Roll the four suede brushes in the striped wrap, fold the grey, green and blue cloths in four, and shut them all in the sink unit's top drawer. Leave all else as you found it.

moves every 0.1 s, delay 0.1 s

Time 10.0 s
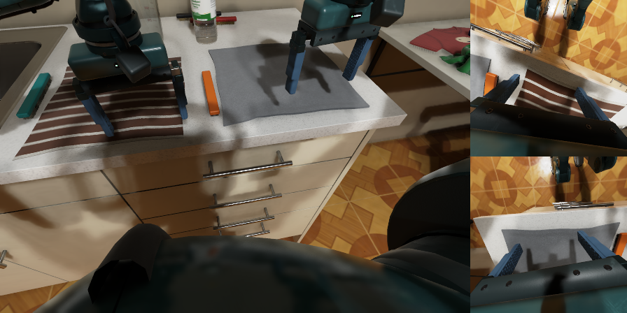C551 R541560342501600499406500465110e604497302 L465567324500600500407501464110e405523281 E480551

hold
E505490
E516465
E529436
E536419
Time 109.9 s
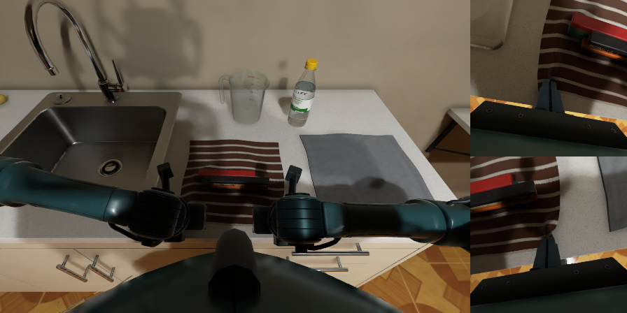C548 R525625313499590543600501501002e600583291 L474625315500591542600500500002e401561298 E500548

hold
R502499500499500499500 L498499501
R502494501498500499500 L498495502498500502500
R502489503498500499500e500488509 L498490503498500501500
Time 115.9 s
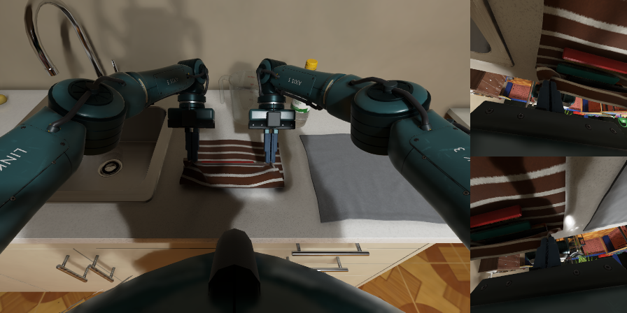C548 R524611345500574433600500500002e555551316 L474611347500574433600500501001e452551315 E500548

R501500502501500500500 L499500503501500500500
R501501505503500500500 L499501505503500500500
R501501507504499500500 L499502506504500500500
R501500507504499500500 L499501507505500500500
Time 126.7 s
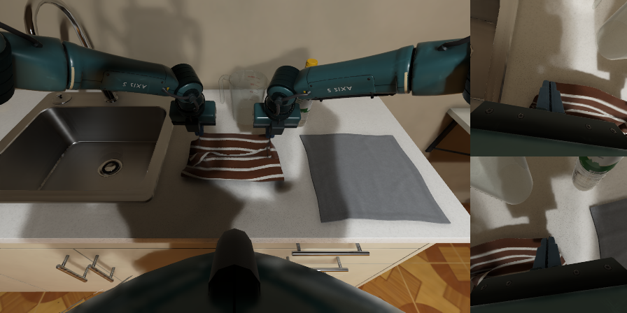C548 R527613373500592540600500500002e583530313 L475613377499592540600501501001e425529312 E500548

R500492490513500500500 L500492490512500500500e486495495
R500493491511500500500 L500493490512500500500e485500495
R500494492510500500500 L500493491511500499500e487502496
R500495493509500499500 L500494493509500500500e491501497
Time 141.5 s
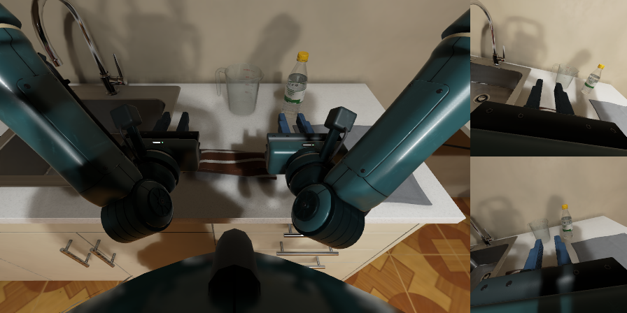C548 R528569338499514599600501501024e573504307 L474569340499514599600500501024e437500304 E500548

R500500499 B501477500
B501474501
B501471501
B500469500
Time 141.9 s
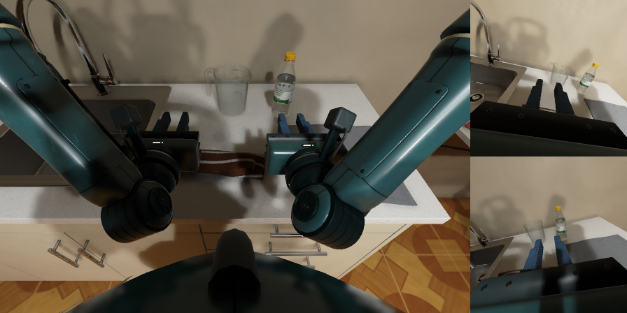C548 R528569338499514599600501501024e572504307 L474569340499514599600500501024e436500304 E500548

B500467500
B501466500
B501465500
B501464500
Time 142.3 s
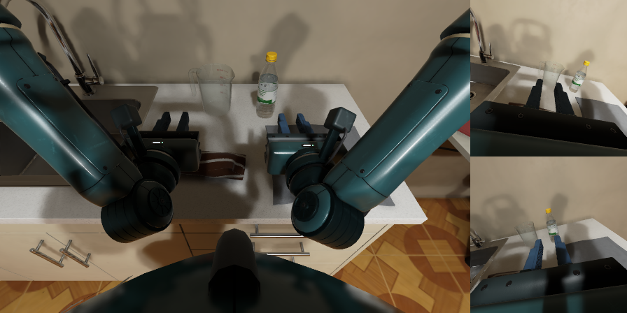C548 R528569338499513599600501501024e574504307 L474569340499514599600500501024e438500304 E500548

B501463501
B501462501
B501462500
B501462500
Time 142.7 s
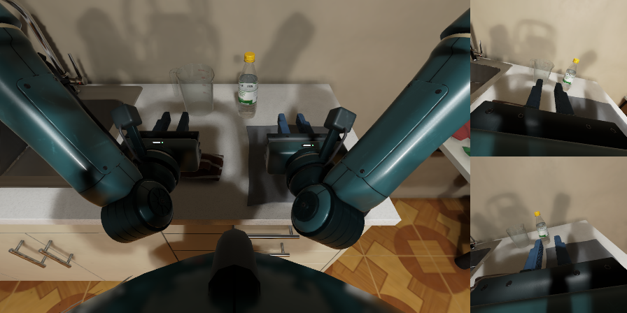C548 R528569338499513599600501501024e572504307 L474569340499514599600500501024e436500304 E500548

B501463500
B501464501
B501465501
B500467500
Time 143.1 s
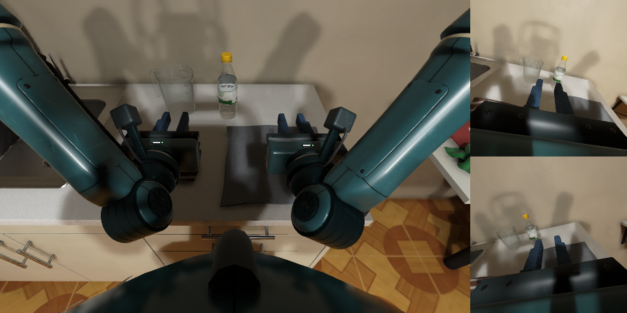C548 R528569338499513599600501501024e572504307 L474569340499514599600500501024e435500304 E500548

B500468500
B501471500
B501473500
B501476500
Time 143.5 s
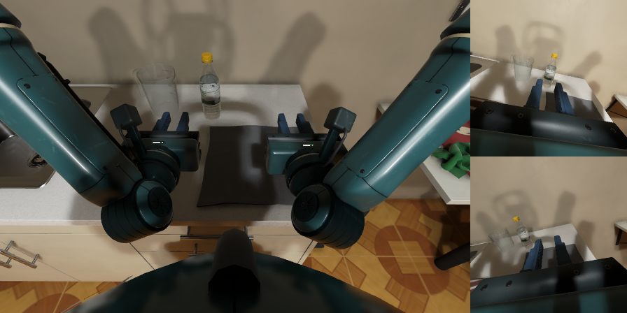C548 R528569338499514599600501501024e572504307 L474569340499514599600500501024e435500304 E500548

B500479500
B500482500
B500485501
B501488501
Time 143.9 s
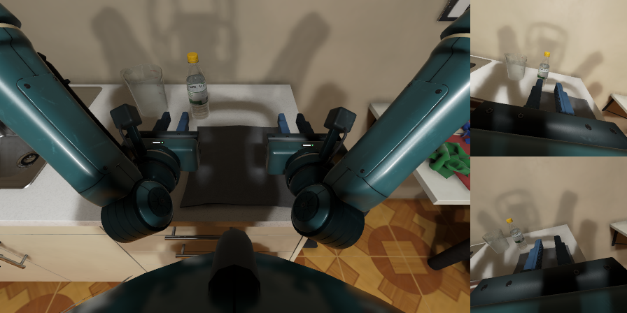C548 R528569338499513599600501501024e572504307 L474569340499514599600500501024e435500304 E500548

R500500500 B500492500
B500496500
hold
hold
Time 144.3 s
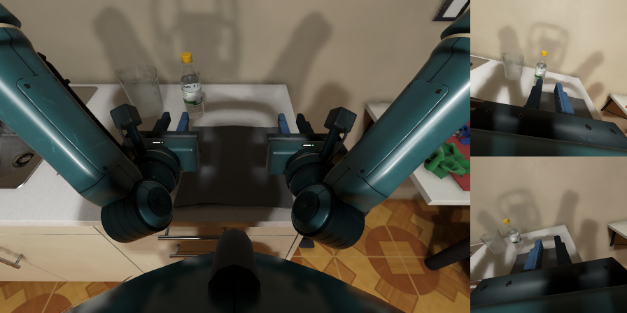C548 R528569338499513599600501501024e572504307 L474569340499514599600500501024e435500304 E500548

hold
hold
R501503502497499498500 L501503501497501502500
R502507504494498495500 L501507503494502504500
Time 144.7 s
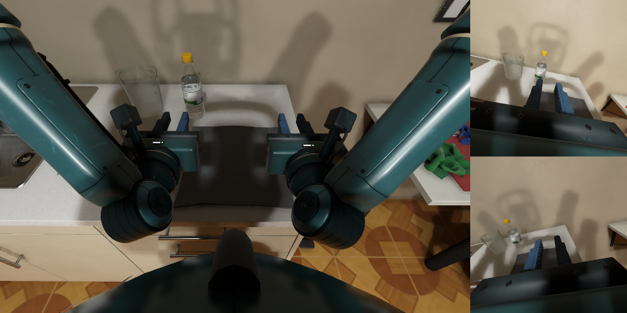C548 R528569338499514599600500501024e572504307 L474569340499514599600501501024e435500304 E500548

R503509505491498494500 L500509505491503506500
R503511506489497493500 L501511506490503507500e487495494
R504512507488496492500 L501512506489503508500e482500496
R505513508487496491500e518493491 L501514506487504509500e478502496
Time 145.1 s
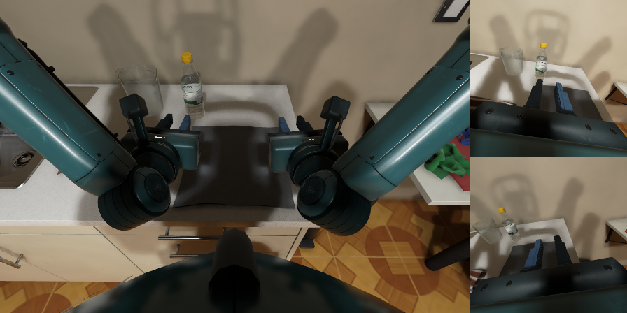C548 R530573340497528596599490506024e578499303 L475573342501528596599510496024e430498302 E500548

R505514508486496491500e525502493 L501515507486505510500e476505497
R505516508486496490500e528509495 L501516507485505510500e476509498
R505516509486495490500e527512496 L501516507485505511500e477511498
R505515508485495490500e524512496 L501515507486506511500e481512499
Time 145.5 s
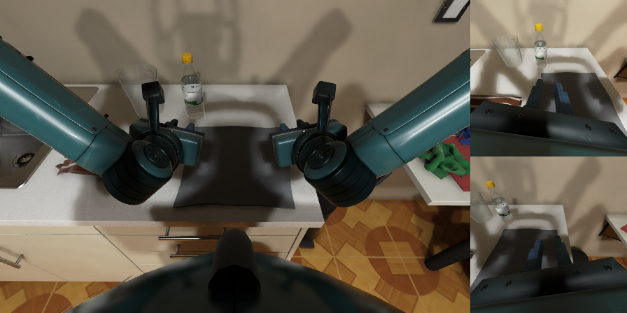C548 R532581345497550586596476517024e589502301 L475581346502551586596525484024e420502300 E500548

R505514507486495490500e517510497 L500515506487506510500e487510500
R504514508487494490500e511508498 L500514506487506510500e491509501
R503513508488494491500e508508500 L501513506488506509500e493509501
R502512507489494492500e507509501 L500512506489507508500e494509502
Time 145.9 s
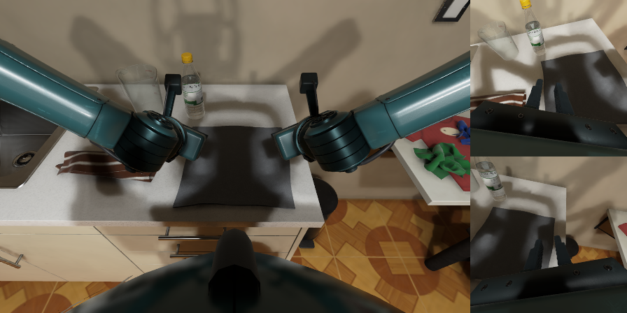C548 R534587348500567574589467530024e595506300 L475587348500567574589534469024e415506301 E500548

R502512506491493493500e507510501 L500512505491508507500e493510502
R502511506491492493500e507511501 L500511505491508507500e493512502
R501511505491491493500e508512501 L501511506491509507500e493512503
R501511506491489494500e507512501 L501511506491511507500e493512502
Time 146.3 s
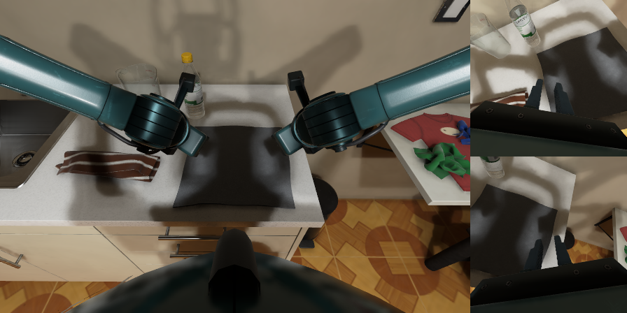C548 R535592351500576565582463543024e598511301 L475592351501576565582537456024e413511302 E500548

R501512506490488494500e507512501 L500512506490512507500e493513502
R500511506490487494503e505511502 L500512506490513506503e494512502
R500511506490486494500e503510502 L501512506490514505500e498507502
R500511506490486495500e503513503 L500511505490514505500
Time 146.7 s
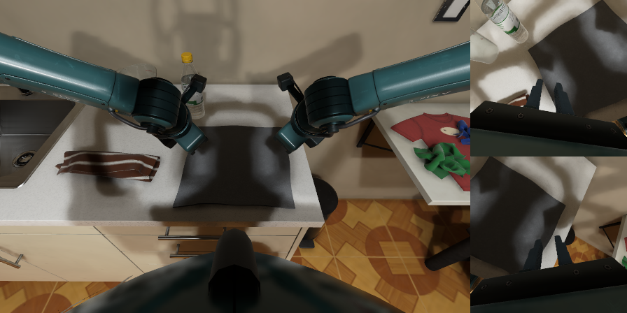C548 R535598353496586550566465566027e600516302 L476598354505586551566535433027e411515303 E500548

R501511506490486495500e500511504 L500511505490515506500
R500511505490485495500 L500511505490515506500
R500511505490485495500 L500511505490515505500
R500510505490485495504 L500510505489515505503
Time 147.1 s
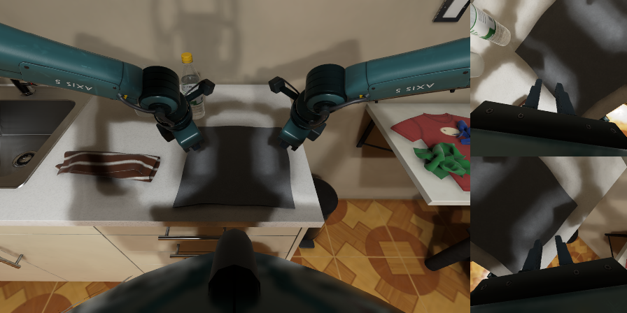C548 R535602355493593537550471582027e598519304 L475602356507593537548529418027e413517305 E500548

R500510505490485496500 L500510505490514505500
R501509504490486496500 L500509504490514505500
R501508504491486496500 L499508504491514504500
R501508504491487496500 L499508504491513504500
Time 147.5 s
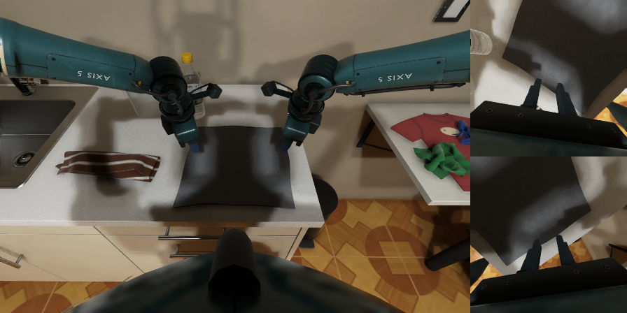C548 R535606357494598520529482594031e595523307 L475606358507598520527518405030e416522308 E500548

R501508503492488496500 L499508503492512504500
R501507503493489496503 L500507503493511504503
R501506503493490497500 L500506503493510503500
R501505503494491497500 L499505503494508503500
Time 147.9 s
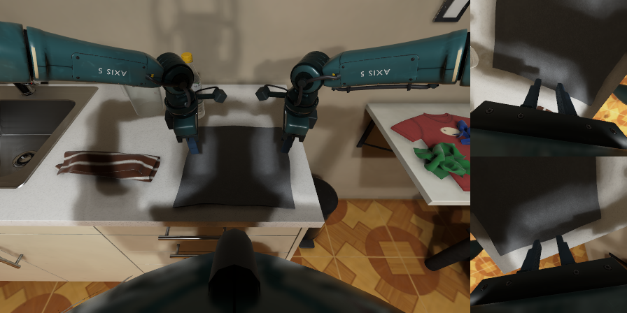C548 R535610359497600507510493599034e590527310 L475610359504600507509507401033e421527311 E500548

R501505502495493497500 L499504502495506503500
R501503502497495498500 L499503501496505502500
R500502501 L500502501498503501500
hold
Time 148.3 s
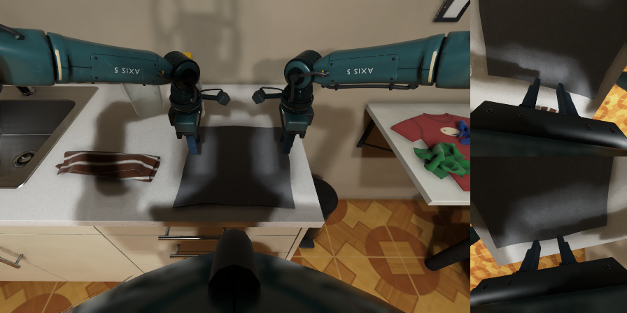C548 R536611360500600500501500600034e587529311 L475611360501600500500500400033e424529312 E500548

R500500500500500500500
hold
L499501500
R499505500 L499505500
R499511499 L499511501
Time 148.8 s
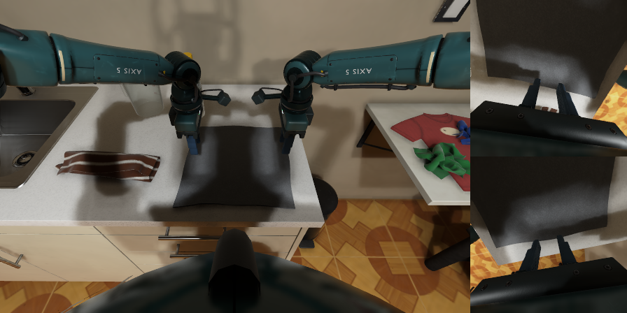C548 R536612360500600500501500600034e587530312 L475612360500600500500500400033e424530312 E500548

R498516499 L499516502
R497519499 L499518501
R497519498 L499518501
R498517498 L499517501
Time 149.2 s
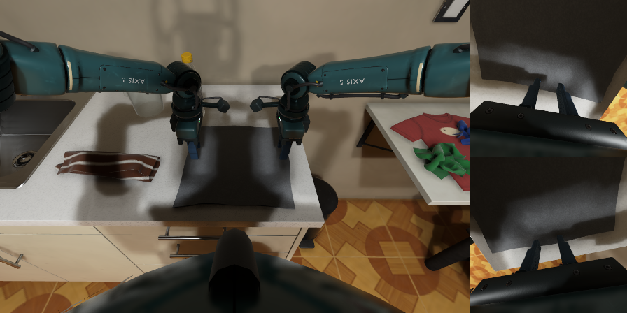C548 R534620359500600500501500600034e585534312 L474620361500600500500500400033e426534313 E500548

R499514499 L500513501
R499510500 L500510500
R500507500 L500507500
R500505500 L500506500
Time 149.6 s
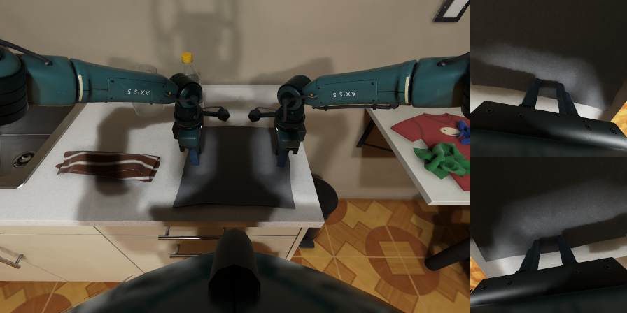C548 R534625359500600500501500600034e585537313 L474625361500600500500500400033e426537313 E500548

R500505500 L500505500
R500504500 L499504500
R500504500 L499504500
L500505500
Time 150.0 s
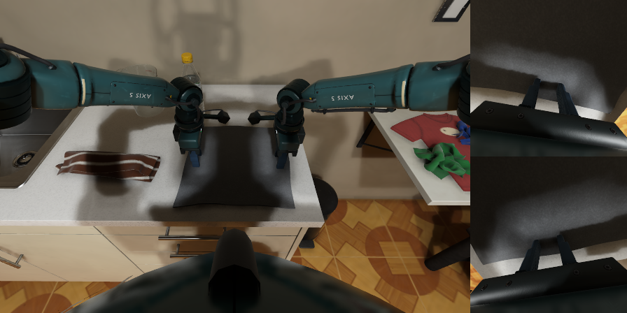C548 R534626359500600500501500600034e584538313 L474626361500600500500500400033e427538314 E500548

hold
R500504500
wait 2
L499504500
R500503500499500500493 L499503500500500500493
hold
L500503500
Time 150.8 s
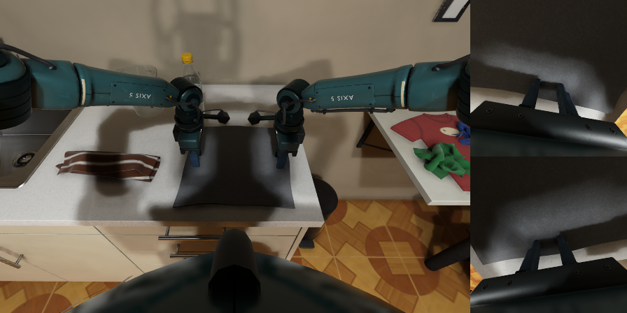C548 R534626359499600500501500600027e584538313 L474626361500600500500500400026e426538314 E500548

hold
R500503500500500499493 L499503500500500500494
hold
R500503500500500500500
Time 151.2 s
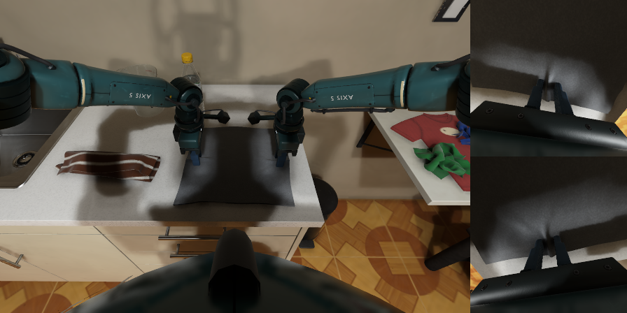C548 R534626359500600500501500600020e584538314 L474626361501600501500501400020e426538314 E500548

hold
hold
R500503499500500500495 L499503500500500501494
hold
hold
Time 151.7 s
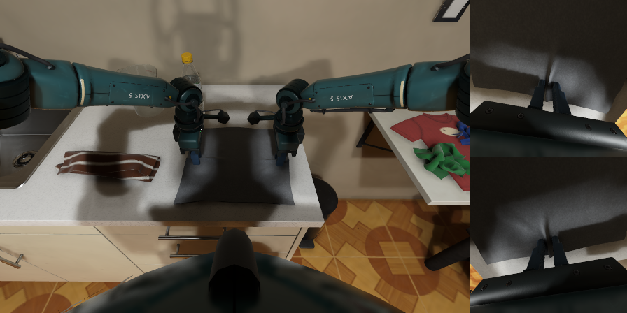C548 R534626359500600501501499600015e584538313 L474626361500600501500501400015e427538314 E500548

hold
R500503500499500500494 L499503500499500500495
hold
hold
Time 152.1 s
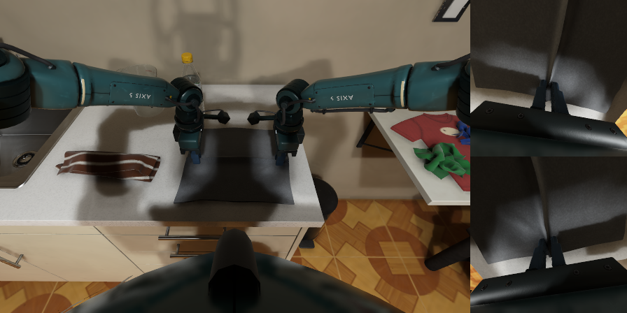C548 R534626359500600500501500600009e584538314 L474626361500600500500500400010e427538314 E500548

hold
R501503500500500500497 L500503500500500500497
hold
R501503500500500500503
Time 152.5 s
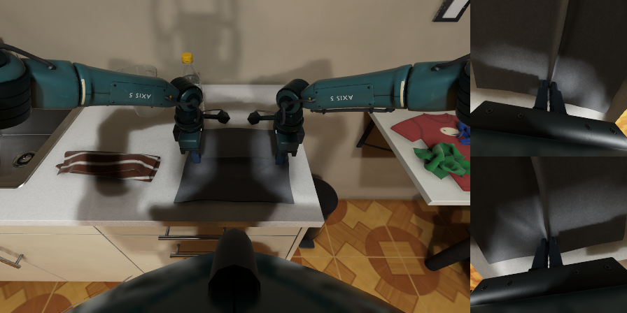C548 R534626359500600500501500600005e584538313 L474626361500600501500501400006e427538314 E500548

R501503500500500500497 L499503500500500500497
R500503500499500500497
hold
hold
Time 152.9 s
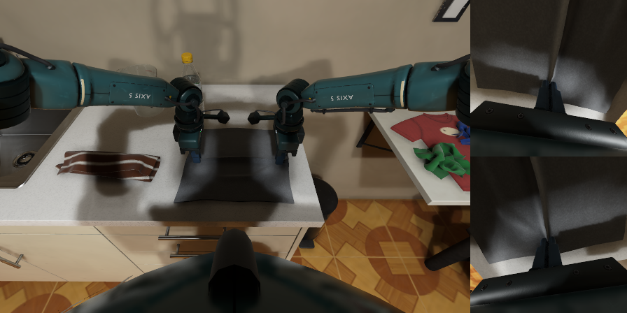C548 R534626359500600500501500600004e584538313 L474626361501600501500501400003e426538314 E500548

hold
L499503499499500501504
R501503499500500500504
hold
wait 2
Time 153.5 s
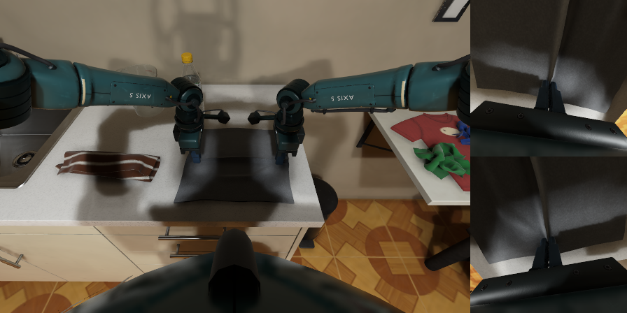C548 R534626359499600500501500600004e584538313 L474626361500600500500500400003e427538314 E500548

hold
R501496500e499494500 L499496500
R501488501 L499488501
R500480501 L499480502
R500474501 L500476502
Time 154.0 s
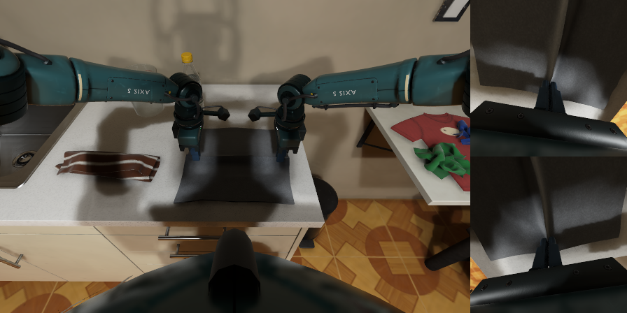C548 R534621359499600500501500600004e585534313 L474621361500600500500500400003e426535313 E500548

R501473503 L500474502
R501473503 L500474503e500483498
R500474504 L499475505
R501475506 L499476506500500500500
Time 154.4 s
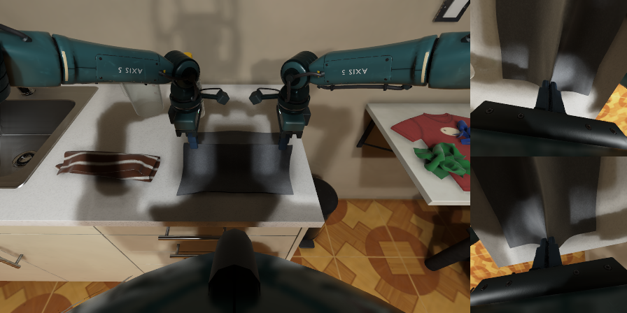C548 R534608361500600500501500600004e586528312 L474608363500600500500500400003e425528312 E500548

R501475510 L500475510
R500475514 L500475514
R500476517 L500475517
R501476519 L500476519
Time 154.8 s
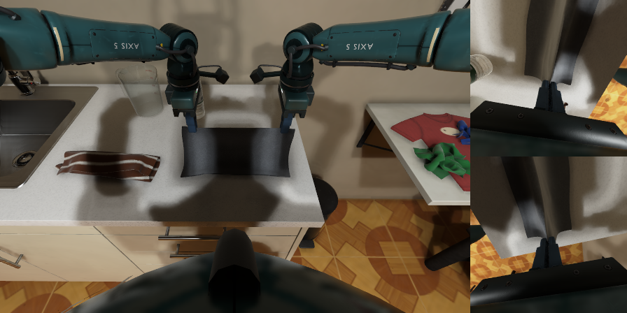C548 R534598366499600500501500600004e583525312 L474598369500600500499500400003e428525312 E500548

R501477519 L501478519
R500479518 L501480518
R500484514 L500484514
R500488511 L500488511
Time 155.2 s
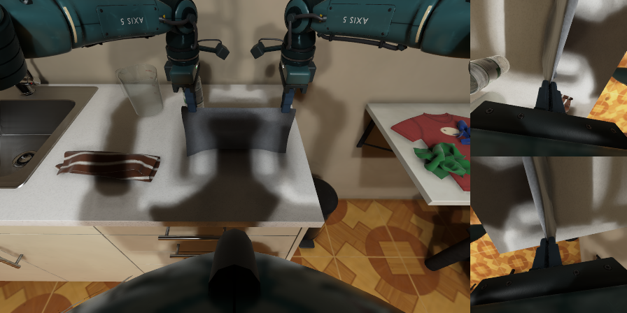C548 R534589374500600500501500600004e578524313 L474589376500600500499500400003e434525313 E500548

R500493506 L500493506
hold
hold
hold
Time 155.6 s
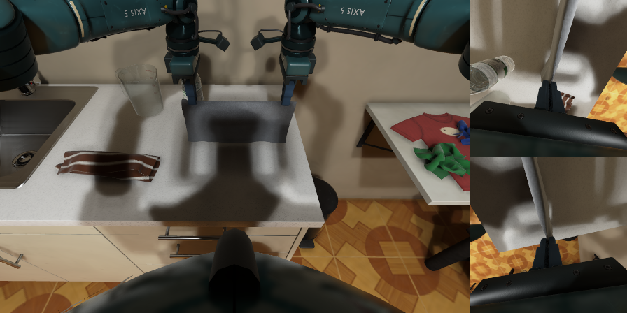C548 R534587375500600500501500600004e576524313 L474587378500600500499500400003e436524314 E500548

hold
hold
hold
hold
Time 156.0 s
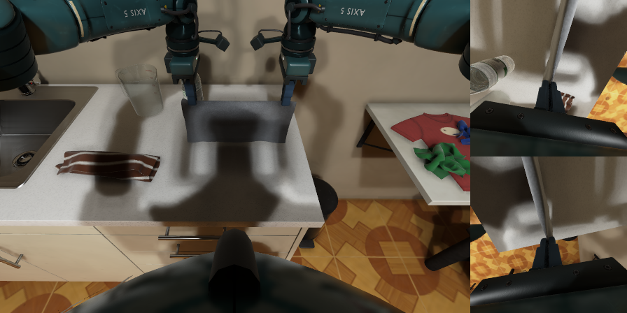C548 R534587375500600500501500600004e576524313 L474587378500600500499500400003e436524314 E500548

hold
hold
hold
hold
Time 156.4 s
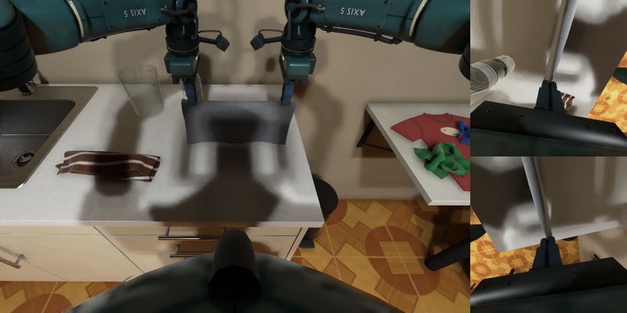C548 R534587375500600500501500600004e576524313 L474587378500600500499500400003e436524314 E500548

hold
hold
hold
hold
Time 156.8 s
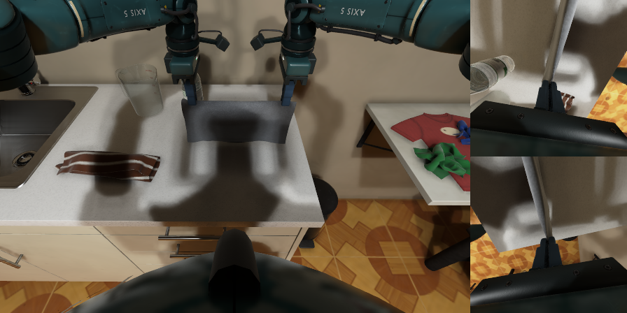C548 R534587375500600500501500600004e576524313 L474587378500600500499500400003e436524314 E500548

hold
hold
hold
R500502495501500499500 L499502496501500500500
R500505490502500499500 L499505490503500500500
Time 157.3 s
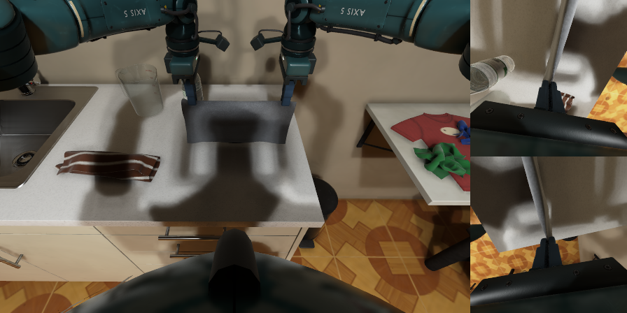C548 R534587375500600500501500600004e577523313 L474587377500600500499500400003e435524313 E500548

R500506486503500500500 L499506485504500500500
R501507483504500500500e519491492 L500507483504500500500
R501508480505500500500e519489491 L500508481504500500500
R500509479505500500500 L499509480505500500500
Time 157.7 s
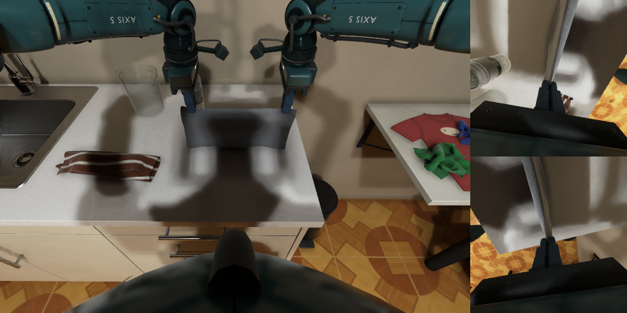C548 R534591367500600507501493600004e585520310 L474591370500600507499507400003e426521311 E500548

R499510479505500500500 L499510479506500500500
R500511479506500500500 L499511479506500500500
R500511480506500500500 L499511480506500500500e488491493
R500512481506500500500 L499511481506500500500
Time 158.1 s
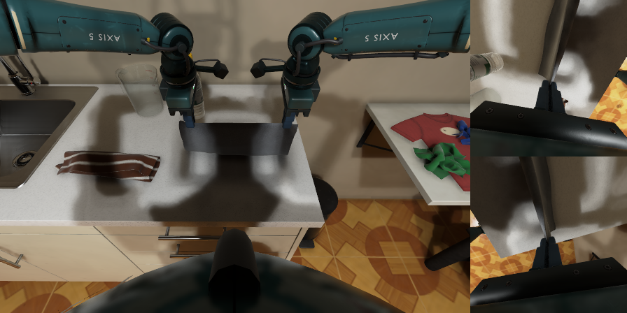C548 R534595359500599515501485599004e592518307 L474595362500599515499515401003e419518307 E500548

R500514481506500500500 L499513481506500500500
R500514482507500500500 L499515482507500500500
R500516483507500499500 L499516483508500500500
R500517483507500499500 L499516482507500500500
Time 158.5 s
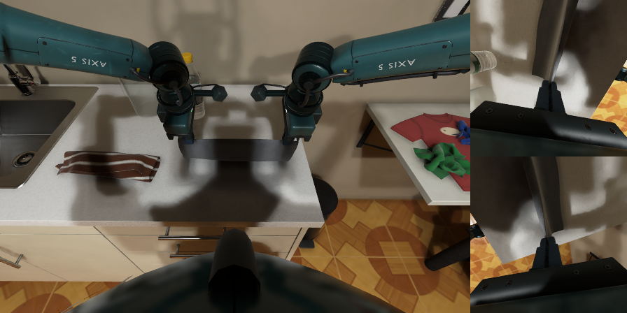C548 R534601351500597525501475597004e595517305 L474601353500597526499526403003e415516305 E500548

R500518482508500500500 L499518482507500500500e493506499
R500518482508500500500e506509500 L499518483508500500500e492514501
R500517482507500500500e507517501 L500517483508500500500e493515501
R501516484507500499500e505516502 L500516484508500500500e494517501
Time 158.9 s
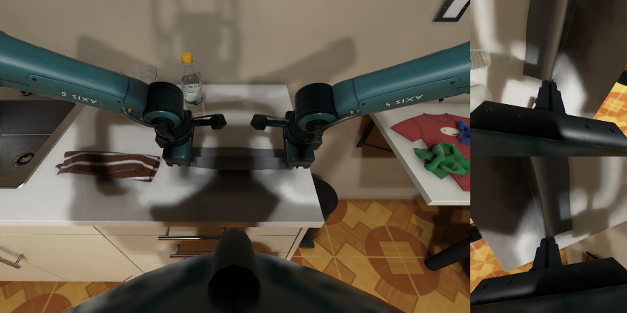C548 R534609343500593536500464593004e598522305 L474609345500593536499536407003e412521305 E500548

R501516484508500499500 L500515484507500500500e494521502
R500515483508500500500 L499514483507500500500e496520502
R500514482507500500500 L499514483508500500500
R501514482507500499500 L500514482508500500500
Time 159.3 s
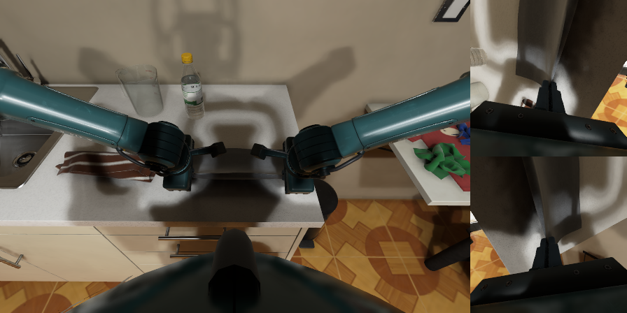C548 R534616336500588547500453588004e598528306 L474616338500588547499547412003e410529306 E500548

R500514484507500499500 L500513484507500500500
R500513485506500500500 L499512485506500500500
R500510488505500500500 L499510488505500500500
R500507491504500500500 L500508490504500500500
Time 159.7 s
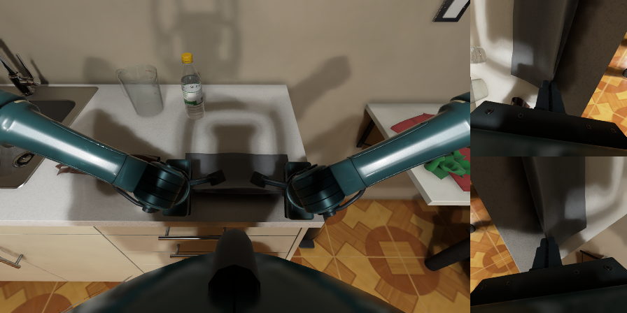C548 R534622328500583556500444583004e596535308 L474622330501583556499556417003e411536307 E500548

R500503495
L500501498
hold
hold
R500500500500500500516 L499500500500500500516
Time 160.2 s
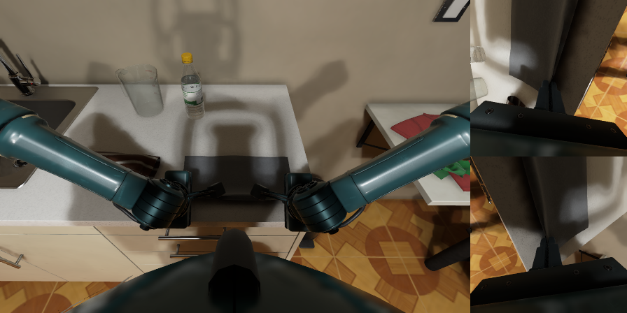C548 R534623327500582557500443582004e596536308 L474623329501582557499557418003e411538307 E500548

hold
hold
hold
hold
